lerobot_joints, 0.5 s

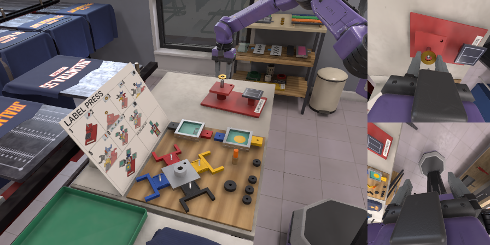R joints 128 20 89 102 89 115 -135, 358 11 389, 0 0 -100, 0 -100 0, 94. L joints 119 -3 -35 74 56 -68 -67, 575 420 136, 0 0 -100, -73 -68 0, 39. Torso joints 768. Base. Camera -416 963 693, 76 -27 -59, -35 -93 -4
{"right_j1.pos": 128.0, "right_j2.pos": 19.7, "right_j3.pos": 88.7, "right_j4.pos": 101.5, "right_j5.pos": 89.2, "right_j6.pos": 115.1, "right_j7.pos": -135.5, "right_grip.pos": 100, "left_j1.pos": 119.3, "left_j2.pos": -3.0, "left_j3.pos": -34.7, "left_j4.pos": 73.6, "left_j5.pos": 56.3, "left_j6.pos": -67.6, "left_j7.pos": -67.3, "left_grip.pos": 41, "t1.pos": 768.0, "forward.pos": 0.0, "left.pos": 0.0, "turn_left.pos": 0.0}

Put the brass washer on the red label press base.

{"right_j1.pos": 128.0, "right_j2.pos": 19.7, "right_j3.pos": 88.7, "right_j4.pos": 101.5, "right_j5.pos": 89.2, "right_j6.pos": 115.1, "right_j7.pos": -135.5, "right_grip.pos": 100, "left_j1.pos": 117.8, "left_j2.pos": -2.5, "left_j3.pos": -34.2, "left_j4.pos": 73.2, "left_j5.pos": 56.1, "left_j6.pos": -66.2, "left_j7.pos": -67.9, "left_grip.pos": 31, "t1.pos": 768.0, "forward.pos": -0.2, "left.pos": 0.0, "turn_left.pos": 0.0}
